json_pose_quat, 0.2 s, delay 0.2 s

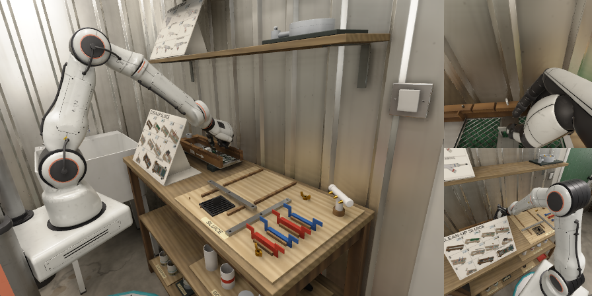R 713 -85 104, 32 54 -78, 82 -57 -5, 4, tips 21 48 177, 23 85 178, 9 62 106, -14 57 94, -30 55 85. Base. Camera -213 -814 483, 75 57 -33, 58 -81 -7
{"arm": {"position": [0.713, -0.085, 0.104], "rotation": [0.176, -0.841, -0.427, -0.282], "gripper": 0.004, "thumb": [0.021, 0.048, 0.177], "index": [0.023, 0.085, 0.178], "middle": [0.009, 0.062, 0.106], "ring": [-0.014, 0.057, 0.094], "little": [-0.030, 0.055, 0.085]}, "base": [0.000, 0.000, 0.000]}

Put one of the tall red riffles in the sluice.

{"arm": {"position": [0.684, -0.179, 0.114], "rotation": [0.116, -0.839, -0.437, -0.303], "thumb": [0.022, 0.048, 0.177], "middle": [0.009, 0.062, 0.105], "ring": [-0.014, 0.057, 0.093], "little": [-0.030, 0.056, 0.084]}}
